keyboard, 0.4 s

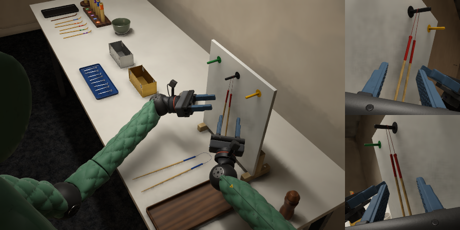R 208 797 876, 17 -32 93, 99 2 -17, 48. L 151 799 976, 91 -31 -29, -30 0 -95, 50. Camera 1044, 1 66 75, 100 -2 0

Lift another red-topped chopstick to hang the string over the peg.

R> a27 r33 s51 z31 L> a59 r34 w2 z29
